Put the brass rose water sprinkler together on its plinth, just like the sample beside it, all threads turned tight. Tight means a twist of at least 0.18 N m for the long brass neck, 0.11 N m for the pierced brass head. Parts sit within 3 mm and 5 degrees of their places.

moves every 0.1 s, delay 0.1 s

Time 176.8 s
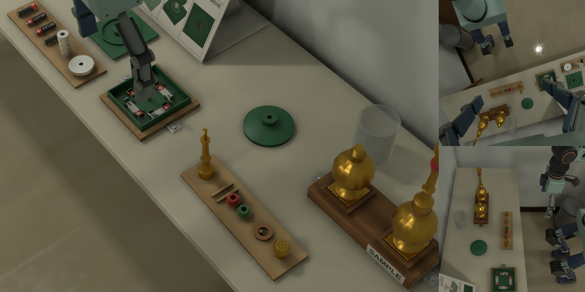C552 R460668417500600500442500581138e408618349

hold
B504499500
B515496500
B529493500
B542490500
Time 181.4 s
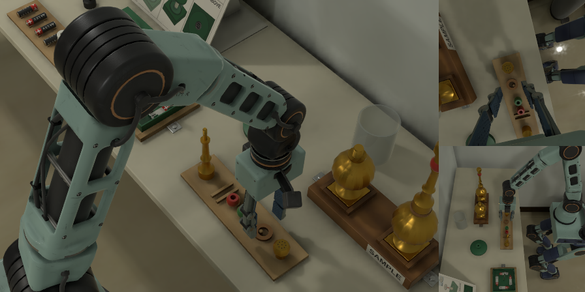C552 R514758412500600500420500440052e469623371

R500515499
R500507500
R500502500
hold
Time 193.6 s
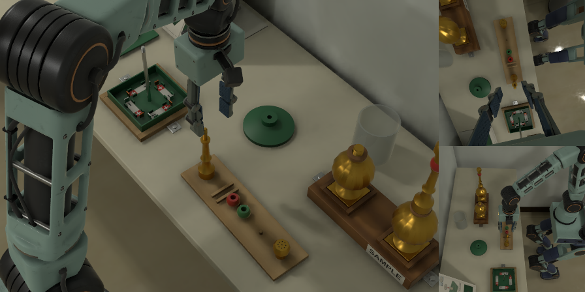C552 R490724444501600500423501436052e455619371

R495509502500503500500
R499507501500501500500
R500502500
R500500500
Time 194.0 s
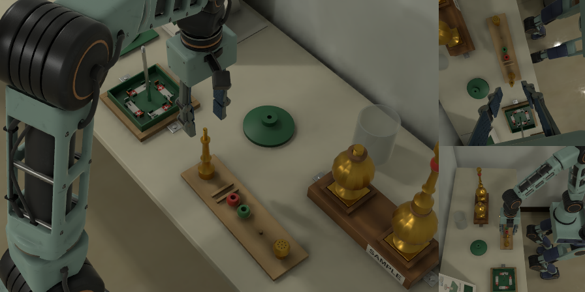C552 R488727444500600500420500440052e455619372

hold
R500501500
R500509500
R501519501
R501531501
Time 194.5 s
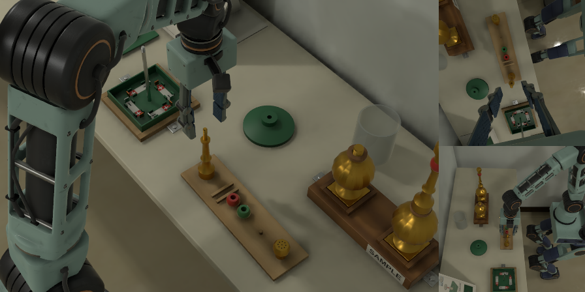C552 R488729444500600500420500440052e455619372

R500539500
R500545500
R500546500500500500500
R499543500
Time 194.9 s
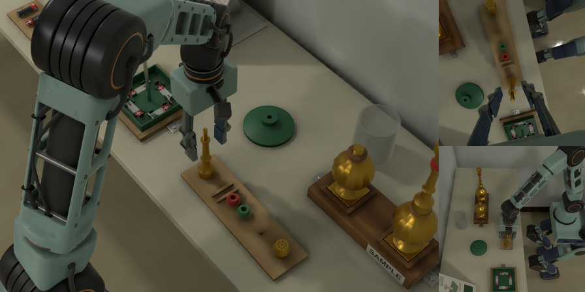C552 R488747445500600500420500440052e463623379

R499537500
R500528499
R500518500
R500509500
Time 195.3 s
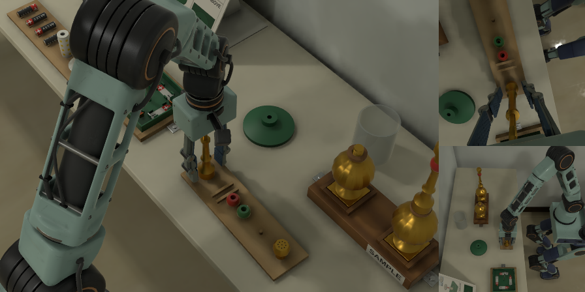C552 R488762445500600499420499439052e470628387

hold
hold
R500499499500500500460
R500500500500500500460
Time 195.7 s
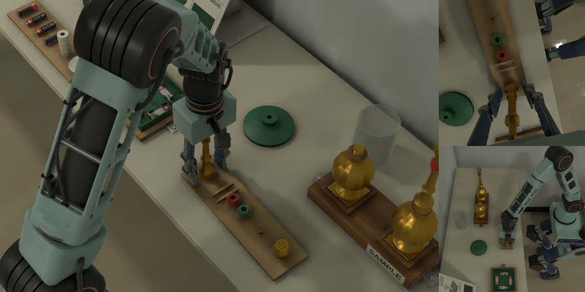C552 R488763445500600500420500440052e471628388

R500500500500500500460
R500500500500500500460
R500500500500500500465
hold
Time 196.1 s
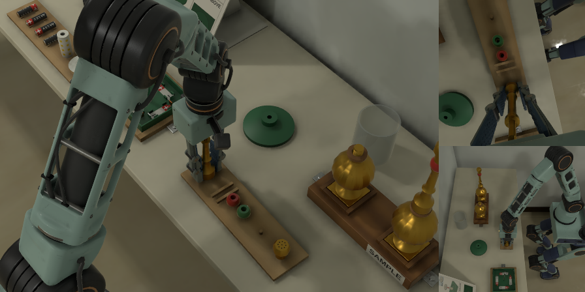C552 R488763445500600500420500440031e471628388

hold
hold
R500491500
R501482500
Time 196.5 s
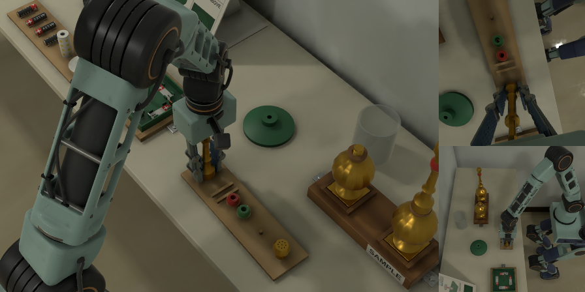C552 R488763445500600500420500440030e471628388

R504475499500498500500
R510471498500493500500
R521467495500486500500
R532466492500479501500
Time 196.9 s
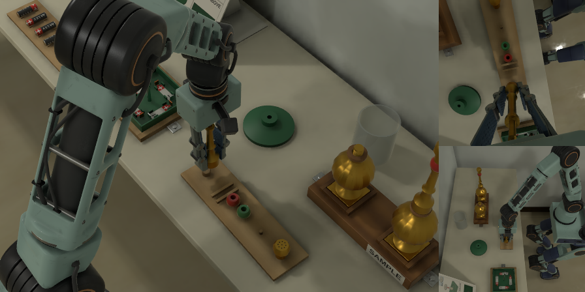C552 R491751444500600500425500434030e467625382

R540469491500474501500
R543471490500472500500
R544473490500470500500
R545473489500469500500
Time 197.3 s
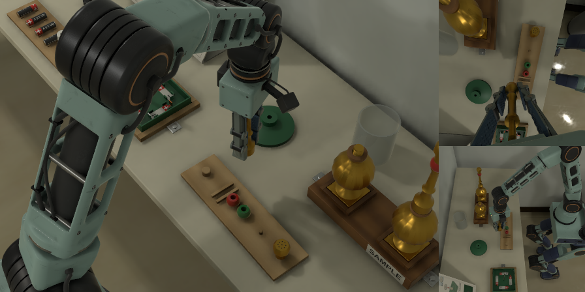C552 R509738440500600500456500410030e469624375

R545475489500469500500
R545475489500469499500
R545476490500470499500
R546477489500470500500
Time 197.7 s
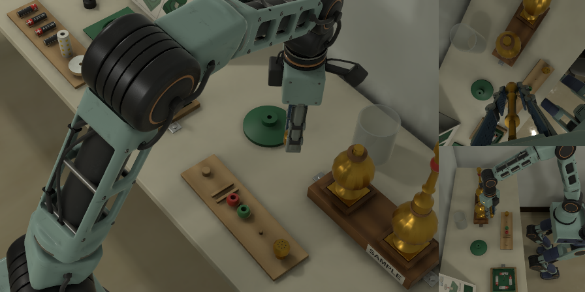C552 R528726435500600500501500400030e476626371

R545480489500470500500
R543484490500471499500
R535492492500476499500
R525501494500483499500
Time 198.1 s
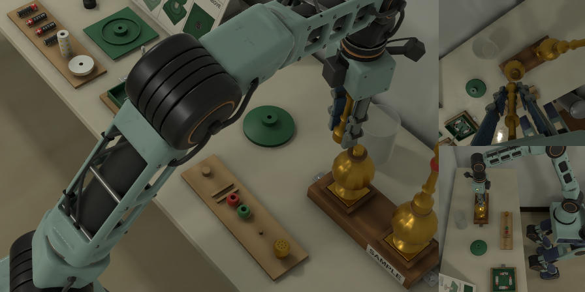C552 R547718431500600500543500410030e486631370

R514508497500490499500
R507512499500495500500
R502508500
hold
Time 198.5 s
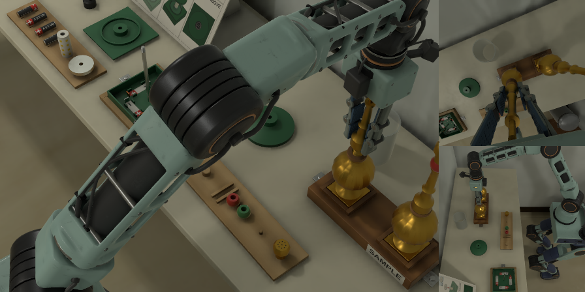C552 R553722430499600499555500417030e492634369

hold
R500500500
hold
hold
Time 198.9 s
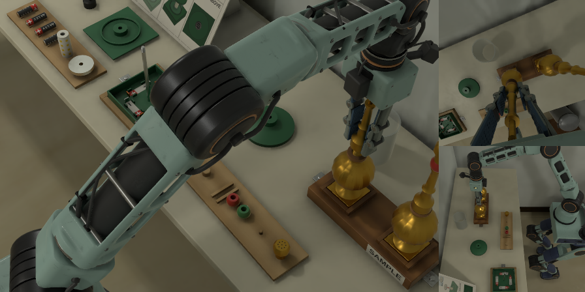C552 R553722430500600499555500417030e492634369

R500501500
R500503500501500499500
R500505499
R500505499
R500505500
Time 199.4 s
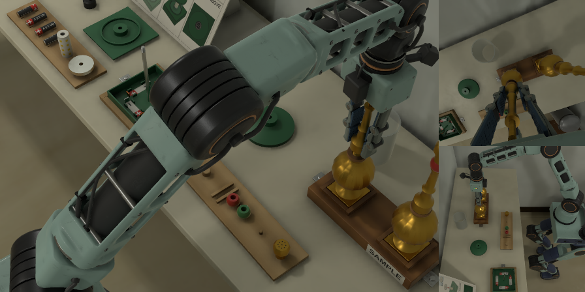C552 R553724429500600500555500417030e492634369

R500506501
R500505500
R500504500
hold
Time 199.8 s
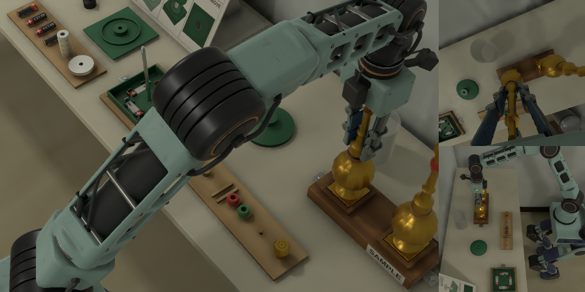C552 R553726430500600500555500417030e492635369

R500502500
hold
hold
R500502500500523501500
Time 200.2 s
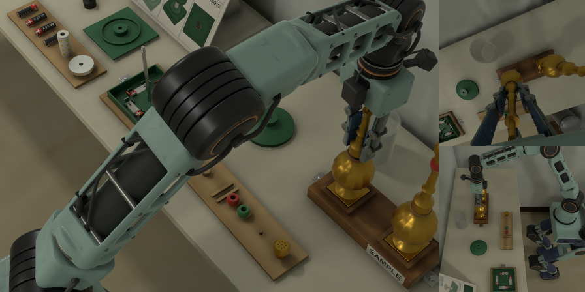C552 R553726430501600500555500417030e492635369

R500502500500546501500
R500502500500555500500
R500502500500556500500
R500502500500557500500
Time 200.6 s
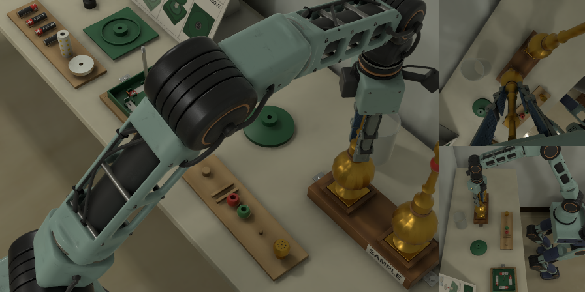C552 R553726430500600500494500400030e490634372

R500502500500557500500
R500502500500556500500
R500502500500556500500
R500502500500555500500
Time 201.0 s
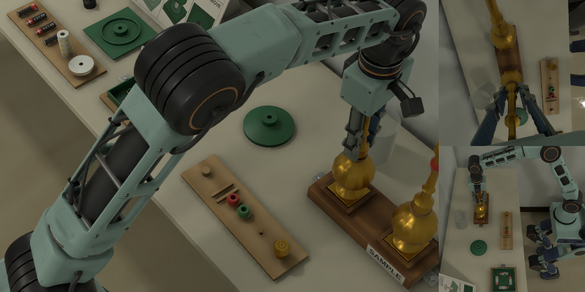C552 R553726430500600500422500437030e487633376

R501502500500557500500
R501502500500557500500
R500502500500556500500
R500502500500556500500
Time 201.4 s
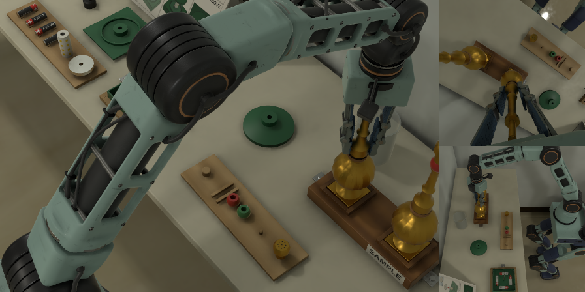C552 R553726430500600500401500516030e485633380

R500502500500556500500
R500502499500556500500
R500502499500557500500
R500502499499556500500
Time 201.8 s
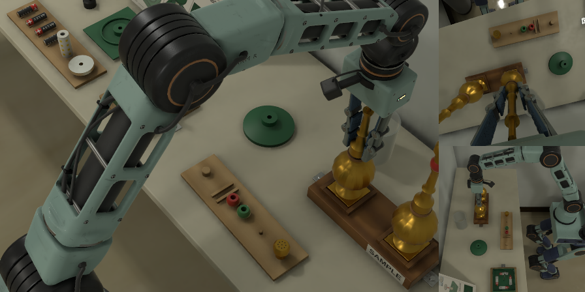C552 R553726430500600501446499584030e483632383

R500502499499556500500
R500502499499557500500
R500502499499556500500
R500502499499556500500
